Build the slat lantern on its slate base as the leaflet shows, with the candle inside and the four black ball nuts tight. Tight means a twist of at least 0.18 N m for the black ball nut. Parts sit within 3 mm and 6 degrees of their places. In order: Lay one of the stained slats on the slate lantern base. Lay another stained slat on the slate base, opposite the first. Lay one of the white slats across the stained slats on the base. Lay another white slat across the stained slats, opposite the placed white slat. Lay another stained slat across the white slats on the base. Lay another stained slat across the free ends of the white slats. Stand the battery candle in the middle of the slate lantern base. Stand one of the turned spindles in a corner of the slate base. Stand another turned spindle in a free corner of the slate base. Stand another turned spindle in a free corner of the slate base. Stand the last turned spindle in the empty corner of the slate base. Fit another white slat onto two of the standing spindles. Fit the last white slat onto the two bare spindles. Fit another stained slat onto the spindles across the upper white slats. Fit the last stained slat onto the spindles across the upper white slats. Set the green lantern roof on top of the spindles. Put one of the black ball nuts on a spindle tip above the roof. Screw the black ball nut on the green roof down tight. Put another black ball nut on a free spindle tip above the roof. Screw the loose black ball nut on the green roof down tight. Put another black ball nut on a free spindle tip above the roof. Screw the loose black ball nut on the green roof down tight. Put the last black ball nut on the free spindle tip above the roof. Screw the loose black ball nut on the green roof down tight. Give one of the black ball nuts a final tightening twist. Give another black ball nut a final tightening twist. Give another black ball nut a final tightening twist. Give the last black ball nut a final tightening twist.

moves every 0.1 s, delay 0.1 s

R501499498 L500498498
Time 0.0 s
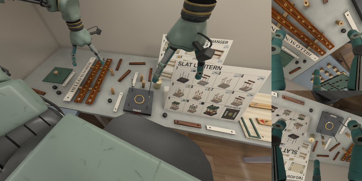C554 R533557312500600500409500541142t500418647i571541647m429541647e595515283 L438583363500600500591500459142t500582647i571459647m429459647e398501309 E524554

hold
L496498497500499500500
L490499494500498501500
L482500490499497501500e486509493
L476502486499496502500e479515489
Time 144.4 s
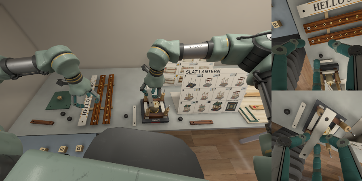C551 R521606328499600501600501503022t500475647i512508646m486509645e588535308 L441606319500600499464501593061t500538647i533481647m467481646e375547294 E508550

R497508498
R500506498
R501505498
R501507499
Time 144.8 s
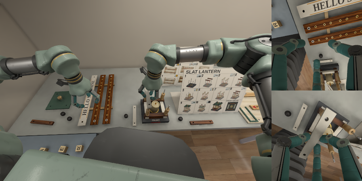C551 R520609328499600501600501502022t500475647i512508646m486509645e588537308 L441606319500600499464501593061t500538647i533481647m467481646e375547294 E508550

R501514499
R501523499
R501526498
R501525498
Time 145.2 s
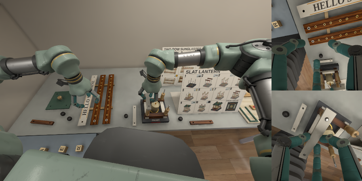C551 R520616328499600501600501502022t500475647i512508646m486509645e587542309 L441607319500600500464501593061t500538647i533481647m467481646e375547294 E508550

R501515498
hold
hold
R501499499
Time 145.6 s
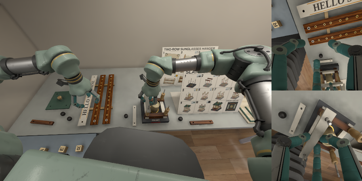C551 R520620328498600501600502502022t500475647i512508646m486509645e587544309 L441606319500600500464501593061t500538647i533481647m467481646e375547294 E508550

hold
Rt500505498i500496499m499497500
Rt500502500i500499500m500499500
R501495499t500499500i501500500m499500500
R500483499499500499500t500498500i502501500m498501500
R500467499t500497499i504502500m496502500
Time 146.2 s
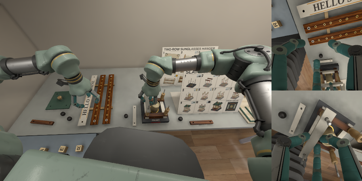C551 R520619328499600501600501502024t500473647i513509646m485510645e587543309 L441607319500600499464501593061t500538647i533481647m467481646e375547294 E508550

R498450499499500499500t500496499i505502500m496502500
R496439497t500491500i514507501m488506501
R489431496t500495500
R480429494t500498500i510505501m491505501
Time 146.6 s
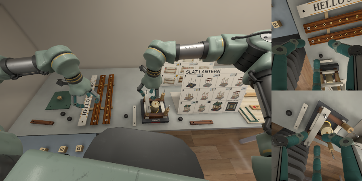C551 R519600328500600500600500502043t500466647i523514646m476514646e586530307 L441606319500600499464501593061t500538647i533481647m467481646e375547294 E508550

R467440491500501500500i505502500m495502500
R458460489
R461501490
R471540492500501499500
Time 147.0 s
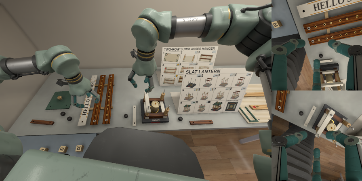C551 R506585325500600500600500501049t500466646i528516646m472516646e574521308 L441607319500600500464501593061t500538647i533481647m467481646e375547294 E508550

R484568495
R492578496
R497579497500501501500
R499578497e494561508
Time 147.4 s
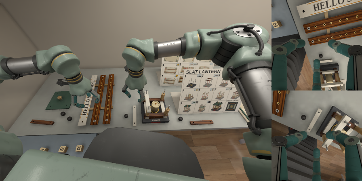C551 R502607324501600500600499500050t500466646i528516646m471516646e570532312 L441607319500600499464501593061t500538647i533481647m467481646e376547294 E508550

R500575497e496559504
R500570497e496554501
R500558498e495543499
R501542498e494530499
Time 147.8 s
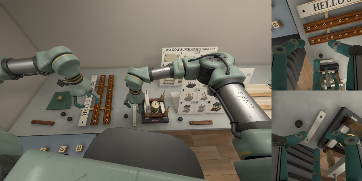C551 R501636324500600499600500500050t500466646i528516646m471516646e567556314 L441607319500600499464501593061t500538647i533481647m467481646e375547294 E508550

R501523499
hold
hold
hold
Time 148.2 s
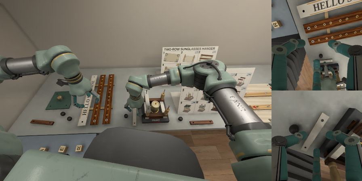C551 R501642324500600500600500500050t500466646i528516646m471516646e567560314 L441606319500600500464501593061t500538647i533481647m467481646e375547294 E508550

hold
R502507499t500501500i499499500m501499500
R502516499t500504499i494497499m506497499
R502522499t500501500i499500500m501500500
R501521498t500504499i495497499m505498499
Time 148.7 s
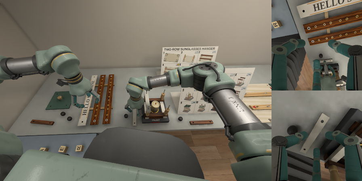C551 R501646324500600499600500500044t500469646i525515646m474515646e566563313 L441607319500600499464501593061t500538647i533481647m467481646e375547294 E508550

R501517499t500501501i501501501m499501501
R501513498t500502499i497498499m503498499
Rt500499501i502501501m498501501
R501502499
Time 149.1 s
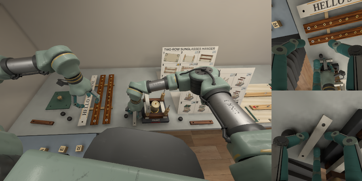C551 R501652324500600500600500500041t500470646i524514646m476514646e566566313 L441607319500600499464501593061t500538647i533481647m467481646e375547294 E508550

Rt500499501
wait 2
R500500498t500505500i495497500m505497500
R500500498501500500500
Rt500505500
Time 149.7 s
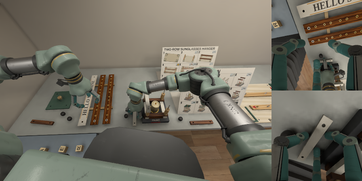C551 R501652324500600500600500500038t500473647i523513647m477514647e566567313 L441607319500600499464501593061t500538647i533481647m467481646e375547294 E508550

R501500498t500505500i495497500m505497500
Rt500505500i495497500m505497500
Rt500505500
Rt500500499i500500499m505497500
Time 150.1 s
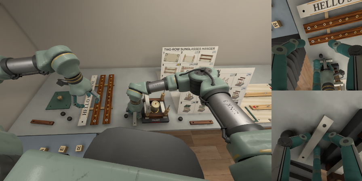C551 R501652324500600500600500500029t500476647i519512647m481512647e566567313 L441607319500600500464501593061t500538647i533481647m467481646e375547294 E508550

Rt500500499m505496499
Rm505496499
Rt500503499i498498500m502498499
Rt500507498i494496498m504497498
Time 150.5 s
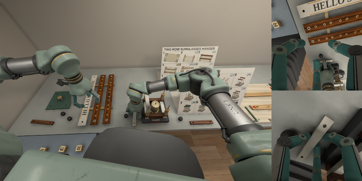C551 R501652324500600500600500500028t500475647i519512646m484510647e566567313 L441607319500600499464501593061t500538647i533481647m467481646e375547294 E508550

R501497500t500508497i493495497m505496497
R501483499
R502465499i498496499
R504444500t500506498i500496500m502495499
